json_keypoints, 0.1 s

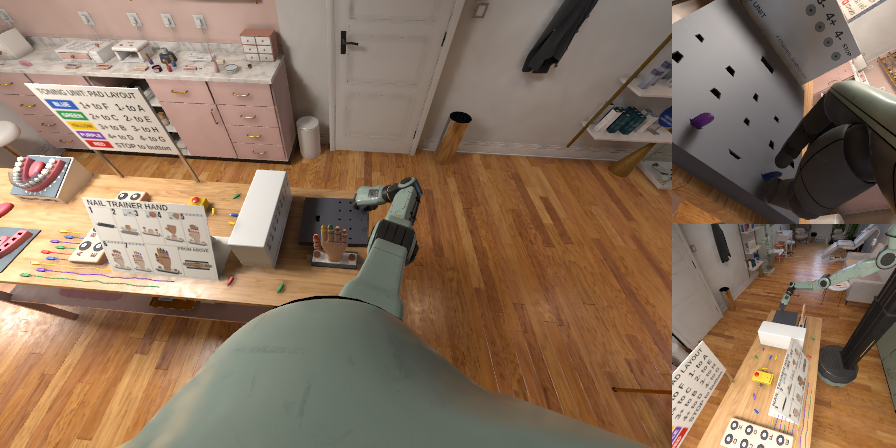R 744 -188 905, 36 5 -93, 25 96 15, 6, tips 19 38 149, 21 74 150, 8 53 90, -13 48 79. Base. Head -6 55. Camera 102 -8 1722, 57 -6 -82, -10 -99 0
{"arm": {"points": [700.5, -193.6, 1016.3, 740.6, -200.0, 902.6, 747.1, -175.5, 906.4], "thumb": [19.4, 38.5, 148.8], "index": [20.9, 73.6, 150.4], "middle": [8.1, 52.8, 89.8], "ring": [-13.4, 48.2, 79.5]}, "base": [0.0, 0.0, 0.000], "head": [-0.104, 0.960]}

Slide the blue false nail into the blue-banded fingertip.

{"arm": {"points": [701.0, -193.8, 1016.4, 741.7, -198.4, 903.1, 747.1, -177.7, 906.3], "thumb": [19.4, 42.0, 148.8], "index": [21.4, 69.6, 150.4], "middle": [8.1, 52.9, 89.8], "ring": [-13.4, 48.1, 79.5]}, "base": [0.1, 0.0, 0.000], "head": [-0.106, 0.959]}
